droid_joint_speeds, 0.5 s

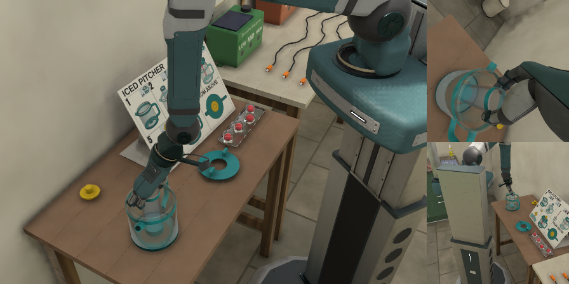R joints 18 65 112 -27 -48, 504 -160 157, -8 -45 -89, 91 33 -25, 49, tips 15 15 124, 21 79 125, 4 78 125. Torso joints 935. Base. Camera 679 581 974, -32 -68 -65, -90 43 0

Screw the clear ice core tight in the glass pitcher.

[0.15, -0.01, -0.12, 0.35, 1.81, 0.66, 0.000, 0.006, 0.001, 0.001, -0.008, 0.000, 0.000, -0.007, 0.001, 0.000, 0.000, 0.000, 0.000]
